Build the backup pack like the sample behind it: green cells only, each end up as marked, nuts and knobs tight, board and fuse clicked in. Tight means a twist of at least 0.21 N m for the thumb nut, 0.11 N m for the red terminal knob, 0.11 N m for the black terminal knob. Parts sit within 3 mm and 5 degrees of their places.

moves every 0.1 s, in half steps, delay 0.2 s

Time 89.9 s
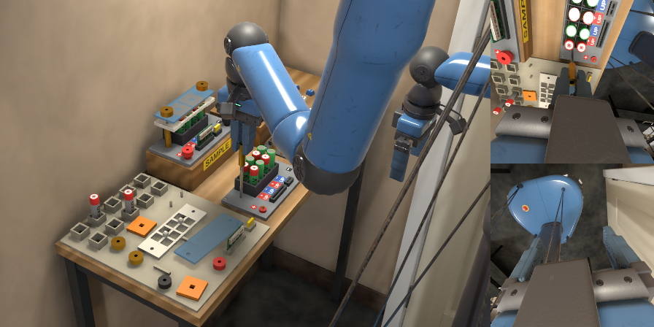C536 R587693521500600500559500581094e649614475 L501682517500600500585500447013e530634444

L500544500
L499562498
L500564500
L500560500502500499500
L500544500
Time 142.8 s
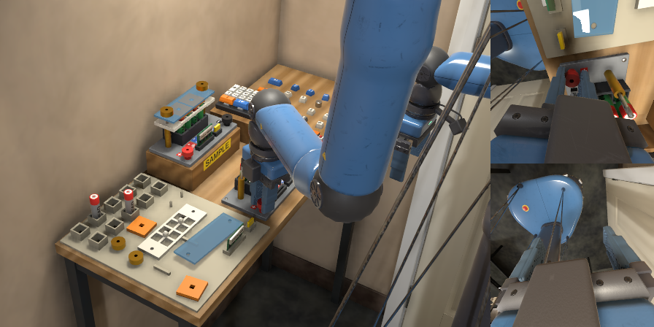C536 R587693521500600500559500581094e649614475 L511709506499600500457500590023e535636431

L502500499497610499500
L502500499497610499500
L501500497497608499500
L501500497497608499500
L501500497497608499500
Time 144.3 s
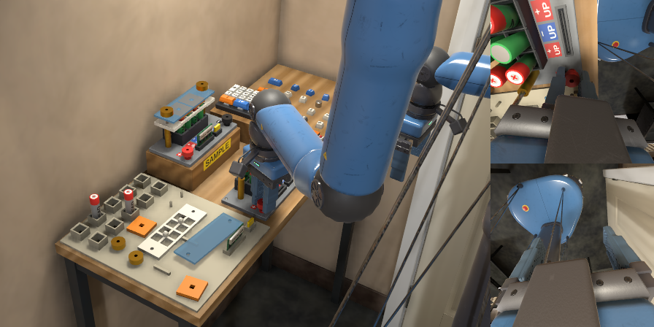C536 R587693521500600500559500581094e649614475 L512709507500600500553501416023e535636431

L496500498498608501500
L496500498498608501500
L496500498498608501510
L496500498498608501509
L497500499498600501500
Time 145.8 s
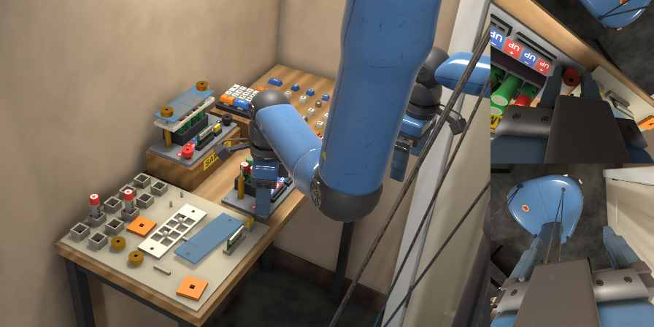C536 R587693521500600500559500581094e649614475 L511709506499600499501499400032e535636432

L500498500501392502500
L500498500500390500500
L500500500502390499500
L500500500503392501500
L500500500501392502500
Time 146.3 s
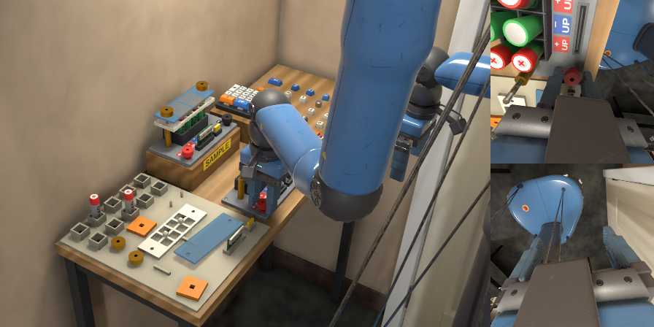C536 R587693521500600500559500581094e649614475 L511709506499600499592500460032e535636431

L500498500500392500500
L500498500500392500500
L500500500501390502500
L500500500503392501500
L502500499503392501500
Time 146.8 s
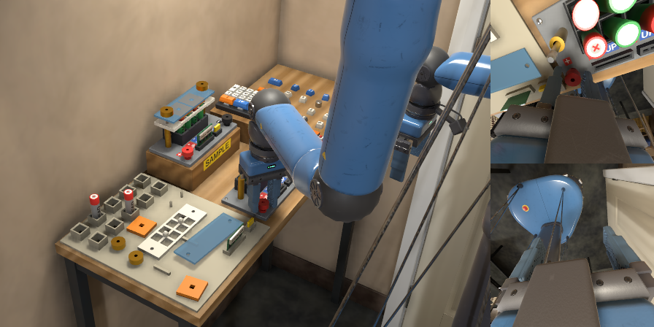C536 R587693521500600500559500581094e649614475 L511709506499600499581502559032e535636431

L500498500500392500500
L500498500500392500500
L500500500503390501500
L500500500503390501500
L500500500500392500500
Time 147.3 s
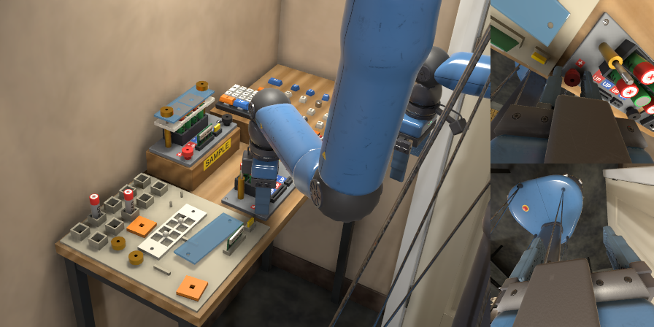C536 R587693521500600500559500581094e649614475 L511709506499600499490500600032e535636431

L500500500500392500500
L500498500501392502500
L500498500501392502487
L500500500503392501500
L500500500503400501500
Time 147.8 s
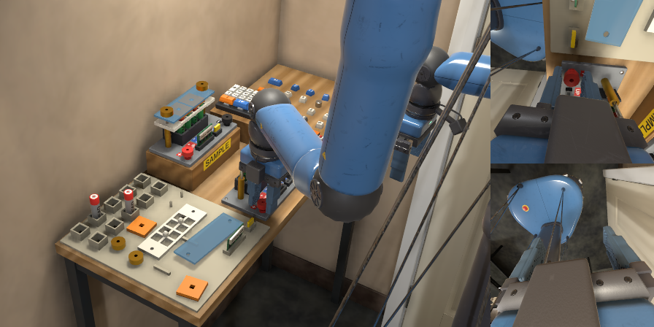C536 R587693521500600500559500581094e649614475 L511709506499600499409499542032e535636431

L500500500500438500500
L500500500500478500500
hold
hold
hold
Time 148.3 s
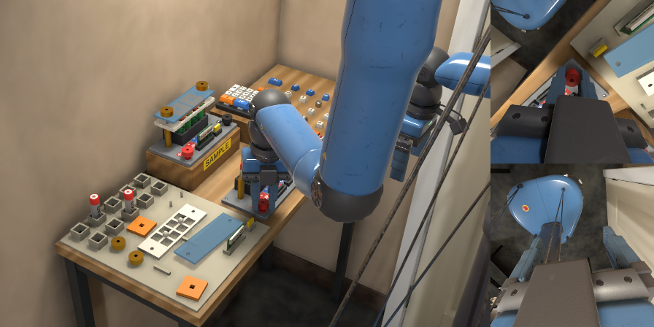C536 R587693521500600500559500581094e649614475 L512709506499600500400499494023e535636431

hold
L498500501500548500500
L498500501498594501500
L500500500498606501500
L500500500499608498500
L500500500499610498500
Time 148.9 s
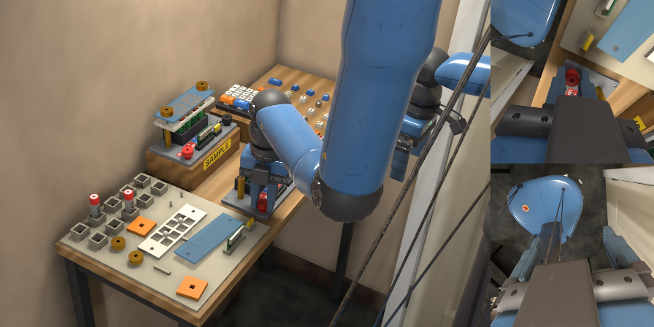C536 R587693521500600500559500581094e649614475 L512709506499600499408499539023e535636431

L500500500499608498500
L499500498497608499500
L499500498497608499500
L501500497498610501500
L501500497498610501500
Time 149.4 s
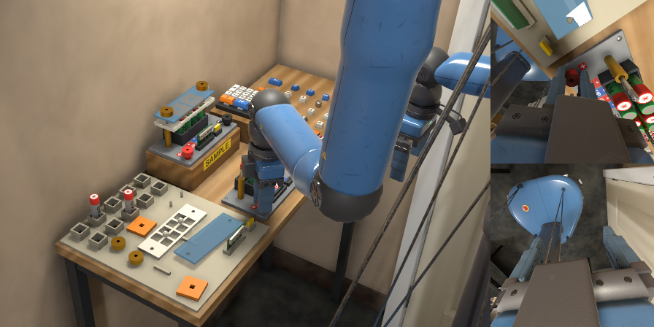C536 R587693521500600500559500581094e649614475 L511709506499600500497500600023e535636431

L501500497497608499500
L499500498497608499500
L499500498497608499500
L499500498497610499500
L499500498497608499500
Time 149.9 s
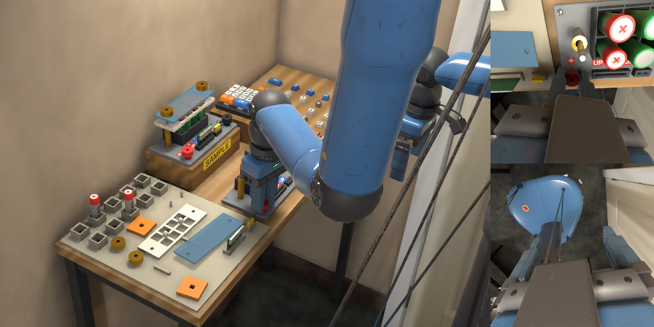C536 R587693521500600500559500581094e649614475 L512709507499600500579501561022e535636431

L498500497498608501500
L498500497498608501500
L498500497497608499500
L498500497497610499500
L498500497498610501500
